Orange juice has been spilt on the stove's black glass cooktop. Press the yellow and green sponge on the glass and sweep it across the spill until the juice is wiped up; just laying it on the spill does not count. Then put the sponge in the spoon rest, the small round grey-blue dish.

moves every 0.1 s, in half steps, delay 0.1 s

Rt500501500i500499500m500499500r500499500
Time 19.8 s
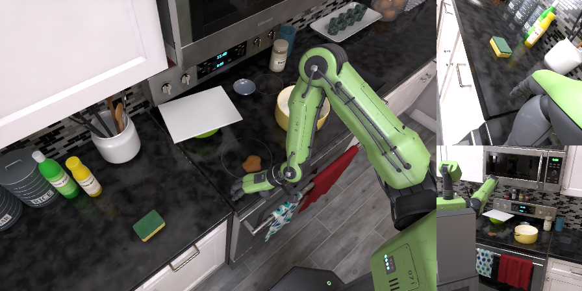C554 R529720353500600500401500512096t515488623i521606624m504606625r487607622e562608384

R499494503499502503500t500505501i500495501m500495500r500495500
R498484508495504507500i500494501
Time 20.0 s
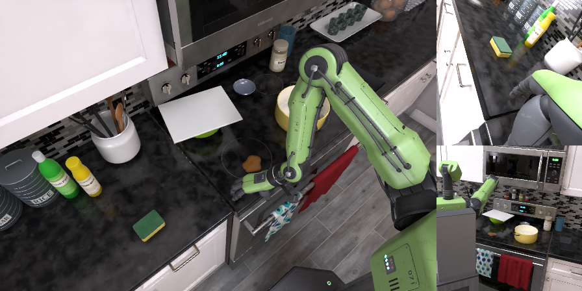C554 R529720353499600500401499512096t515490624i521603625m504604625r487604622e563608385

R497474515491504512500t500504501m500495500r500495500
R499468519488506519500t500506501i500497500m500499500
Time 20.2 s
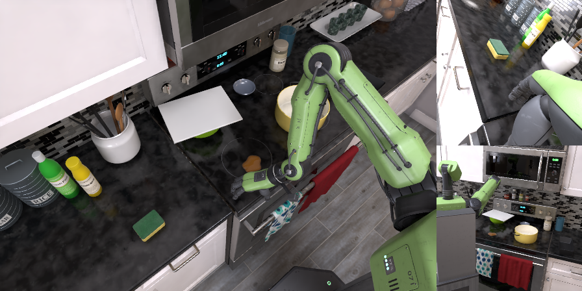C554 R528717354495600497401496514092t515493624i521599625m504601625r488601622e570609390

R498464520485508522500t500501500i499500500m500498500
R494466517484508528500i500501500
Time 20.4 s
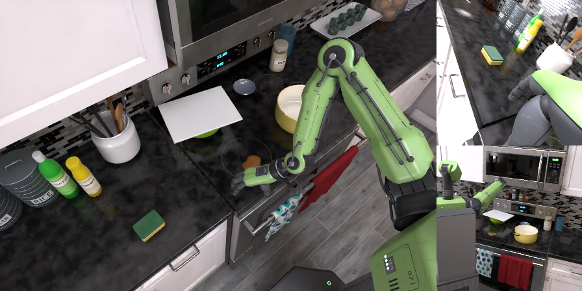C554 R527714356487599492402489517088t515496625i521598625m504600625r488600622e583615398

R487468514483508531500
R484474512484510532500
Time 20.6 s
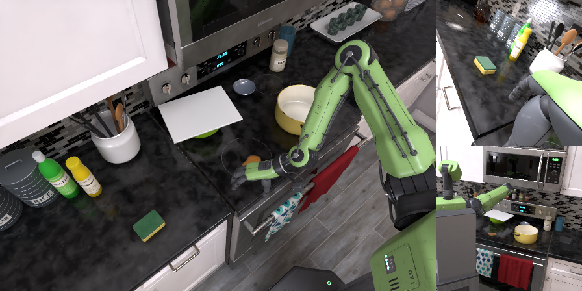C554 R526710357477596487404480521090t515494624i521599625m504599625r488600622e599626405

R480478509485512534500
R477484504485514534500
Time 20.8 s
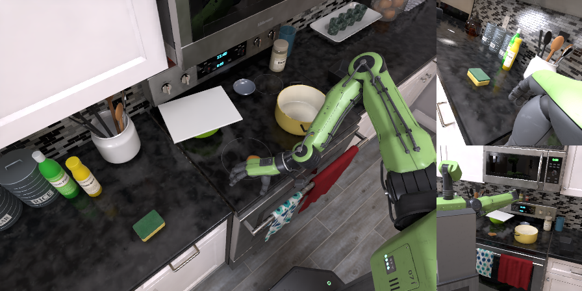C554 R523708358465592483408470526090t515494624i521600625m504599625r488600622e612641407

R472488500485514534500
R465492495485516534500
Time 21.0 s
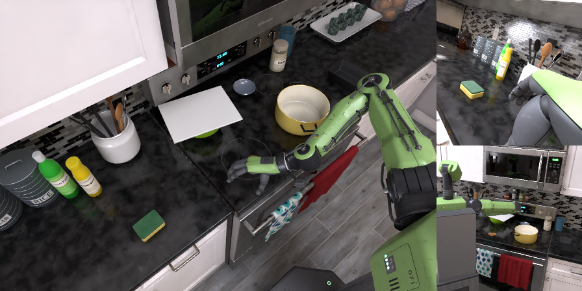C554 R520706358454587480414461532090t515494624i521600625m504599625r488600622e623660404

R456496491487516533500
R446502487487518530500
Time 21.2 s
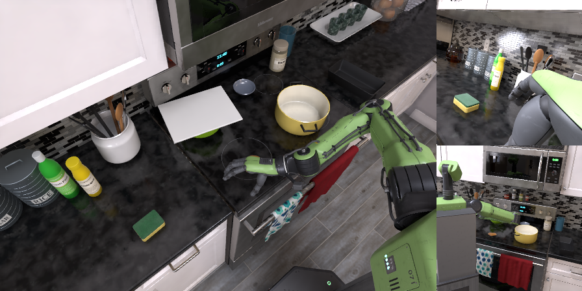C554 R516705358443580479421453539090t515494624i521600625m504599625r488600622e628680395

R435504482487520526500
R422506476486520520500
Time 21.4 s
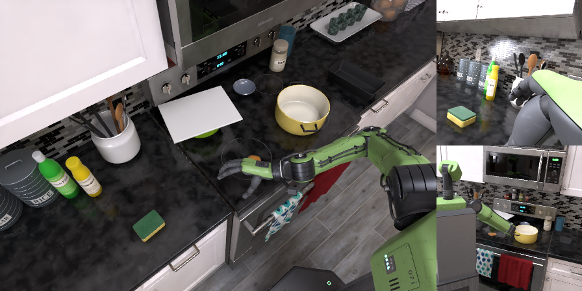C554 R509706356435573480428448546090t515494624i521600625m504599625r488600622e627699381

R410508471487518514500
R399510468486514508500
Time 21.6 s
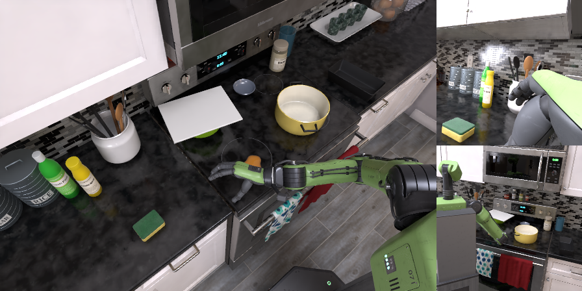C554 R500706354430569481434447553090t515494624i521600625m504599625r488600622e619713364

R392508467487510501500
R390510468487508494500
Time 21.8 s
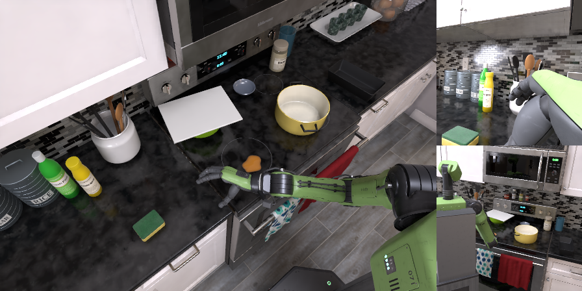C554 R489707350428567481437449558090t515494624i521600625m504599625r488600622e606720350

R389512471488504486500
R390514473487502482500
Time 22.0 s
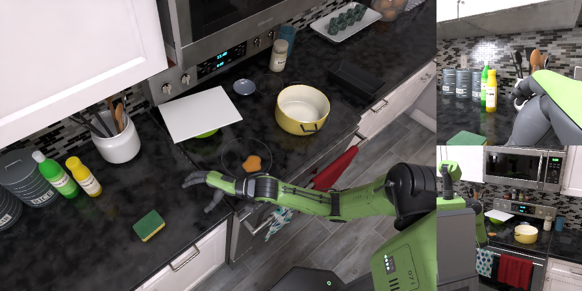C554 R478709347431569479436454561090t515494624i521600625m504599625r488600622e593721341

R391518475488500479500
R391526479488500475500
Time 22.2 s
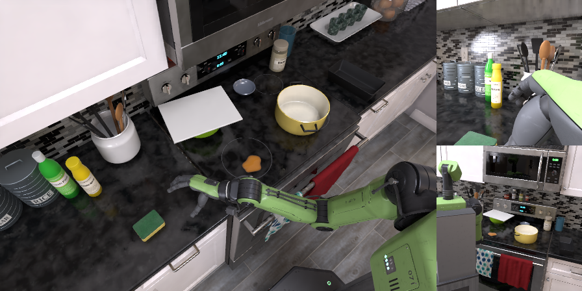C554 R467710344436573476433462563090t515494624i521600625m504599625r488600622e581719336

R395534482488498467500
R400542486489498465500
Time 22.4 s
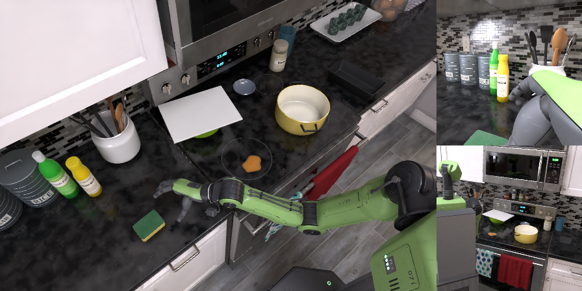C554 R456714341444578472429472564090t515494624i521600625m504599625r488600622e568713333

R412550491489500465500
R431556496490500467500
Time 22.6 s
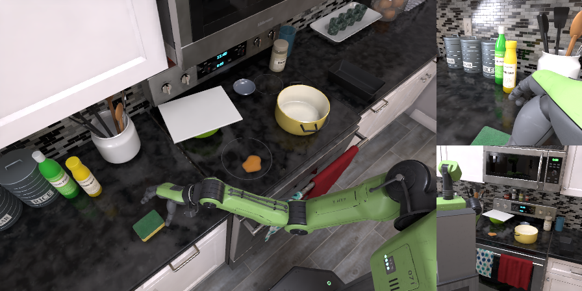C554 R447719339455583468425484564090t515494624i521600625m504599625r488600622e557706331

R449554499493500472500
R465548504496500477500
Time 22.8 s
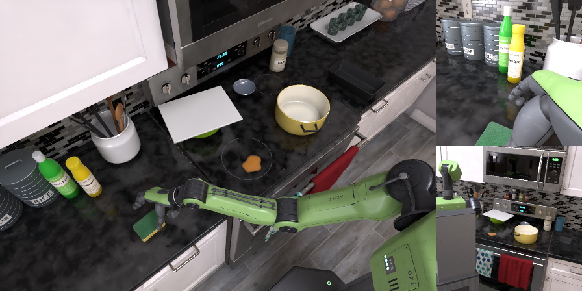C554 R441724338464587466424494564090t515494624i521600625m504599625r488600622e550699331

R478538506497502483500
R487528505498502488500
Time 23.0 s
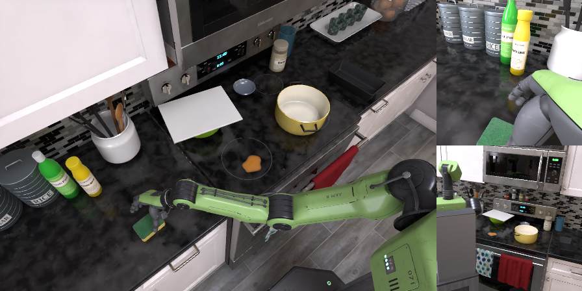C554 R438728338470589465424499564090t515494624i521600625m504599625r488600622e546695331

R493518504498502492500
R498508504
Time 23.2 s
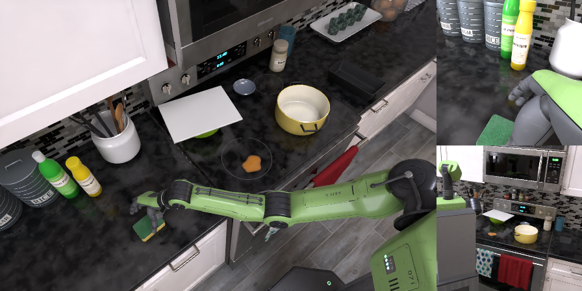C554 R438731338472589464424502565090t515494624i521600625m504599625r488600622e544692331

hold
hold
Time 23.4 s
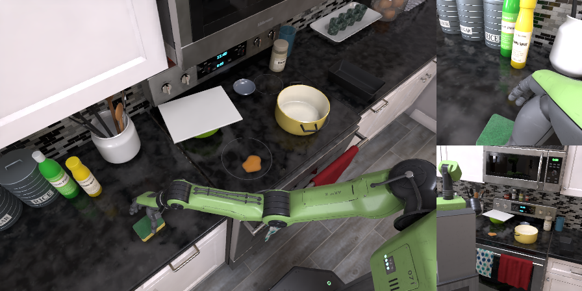C554 R438731338473589464424503565090t515494624i521600625m504599625r488600622e544692332

hold
hold
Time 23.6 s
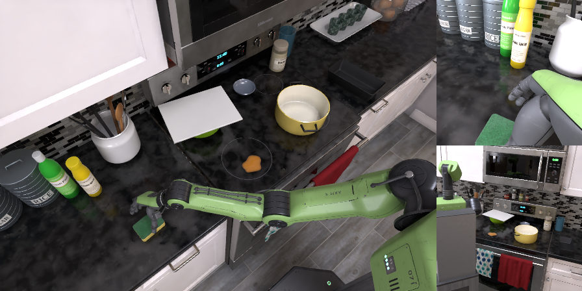C554 R438731339472589464424503565090t515494624i521600625m504599625r488600622e544692332

R504512500
R510524501
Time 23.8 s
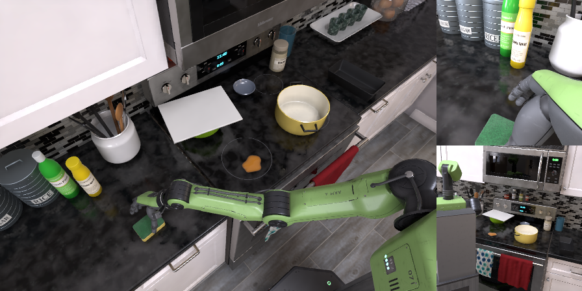C554 R438731339472589464424503565090t515494624i521600625m504599625r488600622e544692332

R510532501
R505530501
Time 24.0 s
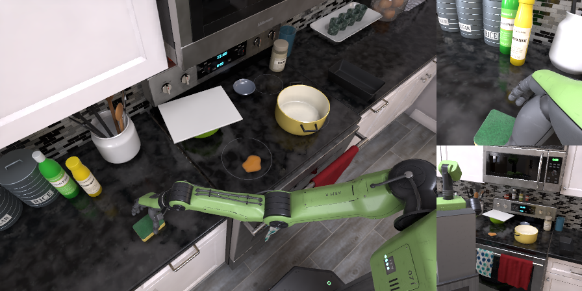C554 R439735339472589464424503565090t515494624i521600625m504599625r488600622e545694332

R502528499
R500526500
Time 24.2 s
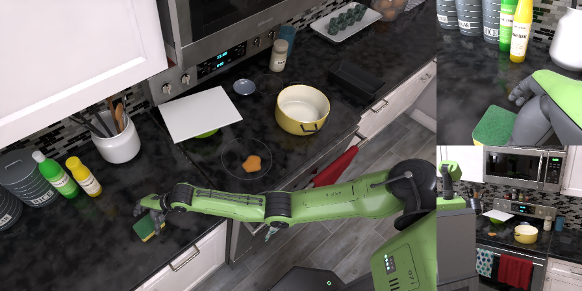C554 R439738339472589464424503565090t515494624i521600625m504599625r488600622e545694332

R500522500
R500516500
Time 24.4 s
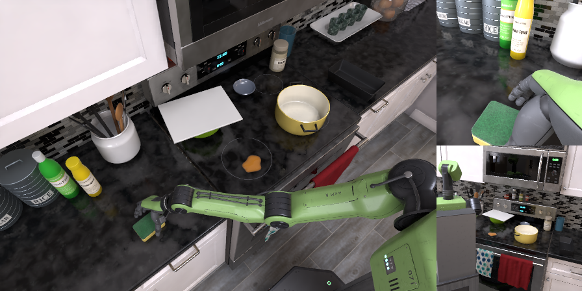C554 R439740339472589464424503565090t515494624i521600625m504599625r488600622e545694332

hold
R500502500
